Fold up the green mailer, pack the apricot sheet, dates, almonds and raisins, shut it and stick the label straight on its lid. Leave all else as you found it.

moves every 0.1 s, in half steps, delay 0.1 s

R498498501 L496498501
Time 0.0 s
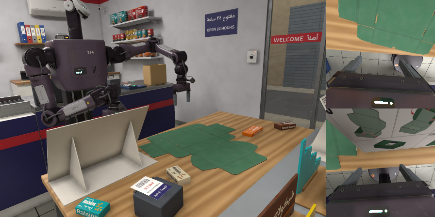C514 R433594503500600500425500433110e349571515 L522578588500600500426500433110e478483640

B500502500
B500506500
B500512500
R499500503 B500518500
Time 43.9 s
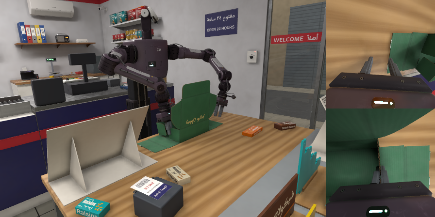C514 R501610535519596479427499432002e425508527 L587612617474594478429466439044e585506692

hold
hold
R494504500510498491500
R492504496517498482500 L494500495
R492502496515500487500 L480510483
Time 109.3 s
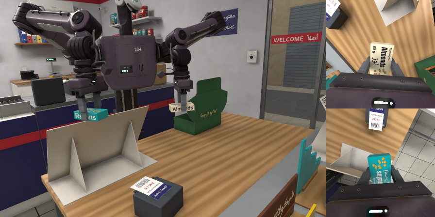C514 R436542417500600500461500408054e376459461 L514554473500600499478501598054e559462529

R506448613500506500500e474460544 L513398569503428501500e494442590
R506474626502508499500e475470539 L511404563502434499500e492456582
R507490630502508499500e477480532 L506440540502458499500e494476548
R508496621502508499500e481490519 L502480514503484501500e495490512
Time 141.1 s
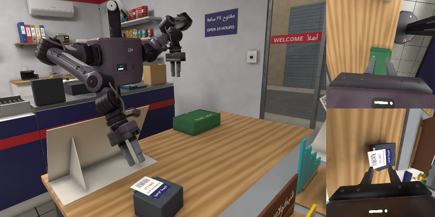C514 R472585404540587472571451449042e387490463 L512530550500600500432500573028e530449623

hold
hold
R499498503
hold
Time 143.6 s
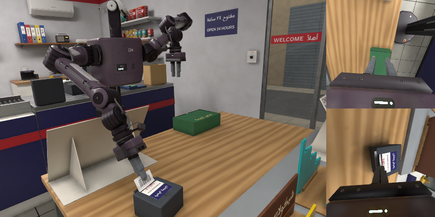C514 R476595403541586471570449450000e393498463 L512530550500600500432500573028e530449623

R501486502
R506474498
R509468495
R512468492
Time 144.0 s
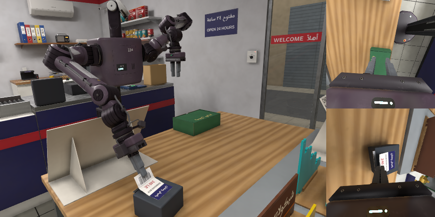C514 R477592402541586471570450450000e393497463 L512530550500600500432500573028e530449623

R516464491
R520454490
R521448487
R518448498
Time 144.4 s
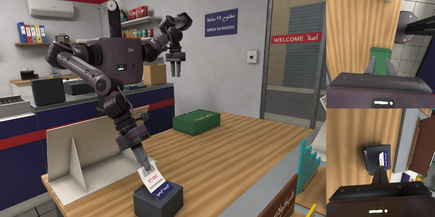C514 R481582399541586471570450450000e397493463 L512530550500600500432500573028e530449623

R510438532497504497500
R504428572494508494500e446458500
R499420590491510492500e440456504
R498422595493508492500
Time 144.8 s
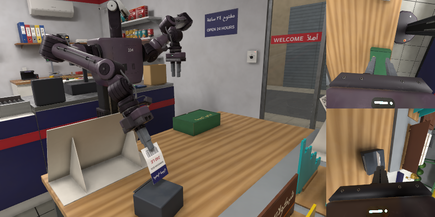C514 R483567411543583465566445449000e387485464 L512530550500600500432500573028e530450623

R499424592493508492500
R503424591493508492500
R503426591493508492500
R501424592493510492500e492472507
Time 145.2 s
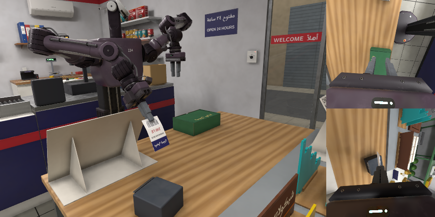C514 R483552429546579459560438448000e379481465 L512530550500600500432500573028e530450623

R499424592493510492500e500464508
R499424592493508492500e511462509
R501424592494508494500e524460509
R502428585494508494500e535456512
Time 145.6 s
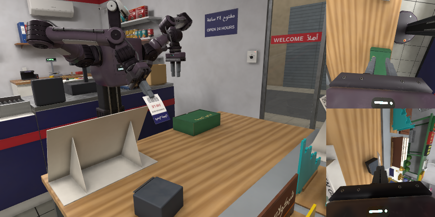C514 R484535449548573451552432448000e378474467 L512530551500600500432500573028e530450623

R500456552496506495500
R500486519
hold
R499500498
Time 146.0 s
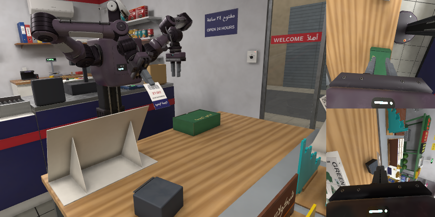C514 R484528458549570448548429449000e382468469 L512530551500600500432500573028e530450623

B500501500
B497505500
B493512500
B489521500
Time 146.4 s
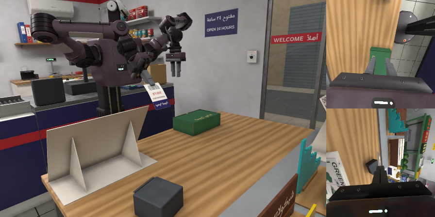C514 R484528458549571448548429448000e382468470 L512530551500600500432500573028e530450624

B485530500
B481537500
B477544499
B474549499
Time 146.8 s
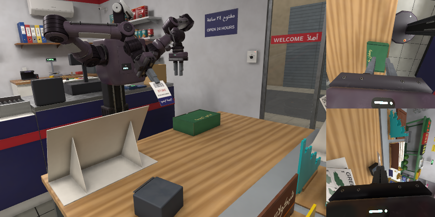C514 R490528474549570448548429448000e387467483 L518530567500600500432500573028e535450638

B472553499
B471556500
B470558500
B469559499
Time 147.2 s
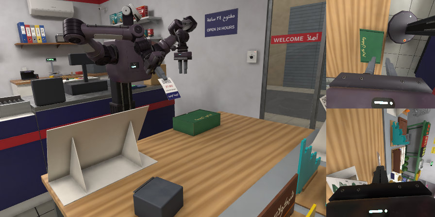C514 R498528499548570448548429448000e395468508 L526530592500600500432500573028e544450662

B469559499
B471557500
B472554500
B474549499
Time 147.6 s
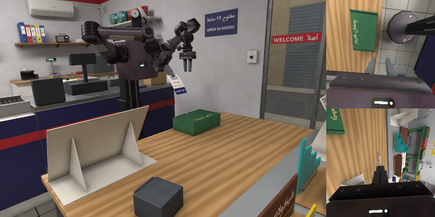C514 R510528531548570448548429448000e407468542 L538530623500600499432500573028e556450695

B477543499
B481537500
B485530500
B489522500
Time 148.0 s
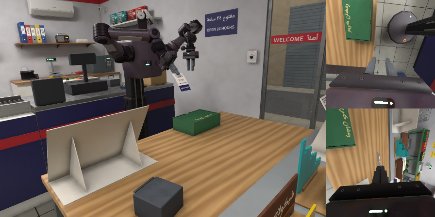C514 R516528549548570448548429448000e413468560 L544530641500600499432500573028e562450713

B493514500
hold
hold
hold
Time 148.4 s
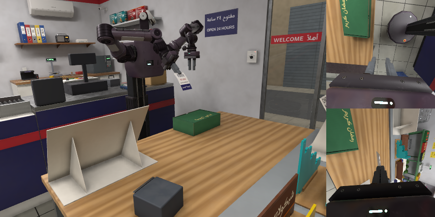C514 R517528552548570448548429448000e415468564 L546530645500600499432500573028e564449717

R517536526496500495500 L518530469 B500501500
R537570560491500492500 L541562443
R549586571489502493500 L553578435
R551584568489502491500e616518508 L553578433e510522417
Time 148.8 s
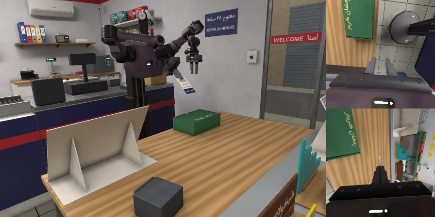C514 R522538559551566445545425451000e423469563 L551539636500600500432500573028e566451710

R544584566491500490500e620528517 L548574431499502498500e505524417
R537582564491500490500e621542525 L543572430e507536416
R537582564491500490500e622556535 L543572428e512558419
R539582565489500491500e617572547 L545574429
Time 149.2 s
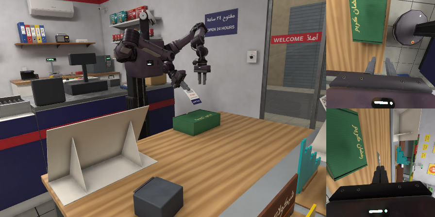C514 R533557573554558440539419457000e450475566 L562556620500600501433499574028e568457692

R544584566489500491500e608580558 L549576430
R541578563491500492500e588578561 L549574428e494572420
R521544540496500495500e547546538 L545572429
R502512514e514514512 L540568435499502498500e480578422
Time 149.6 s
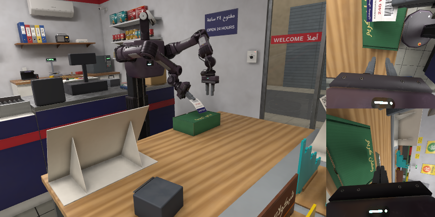C514 R543575587558550436534414463000e476494580 L574575602499600501433499574028e566475671

R494498500499500498500 L522540457e484554448
hold
L498500501
hold
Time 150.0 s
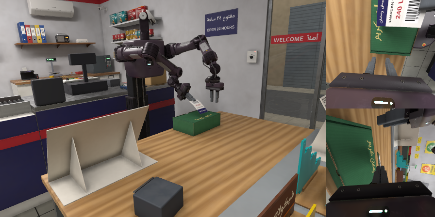C514 R542575586558550436533413463000e476494580 L577580597500600501434500575028e565481665

hold
hold
R496498499
R493498498 L497500499
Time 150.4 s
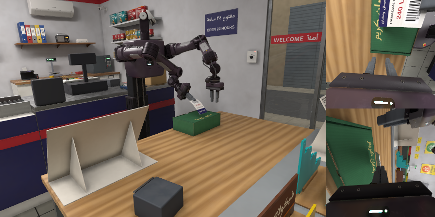C514 R543575586558550436533413463000e476494580 L577580597500600500433500575028e565481665

hold
hold
hold
R499524511500502500500
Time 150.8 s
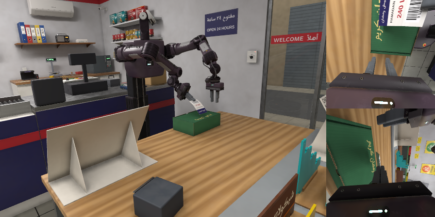C514 R542575586558550436533413463000e475494579 L577580596500600500434500575028e565482665

R499550517
R493550517
R486538517 L491500499
R485534513 L456512478
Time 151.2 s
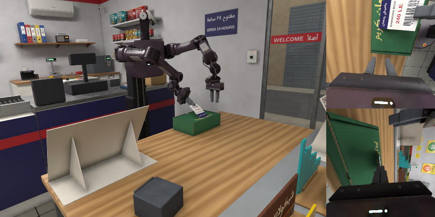C514 R542585589557550435533413463000e478502582 L577580596500600500433500575028e564482665

R485534513e507520510 L419528456
R487530510e509514514 L403536444
R490524507 L406538446
R493520504 L417548455
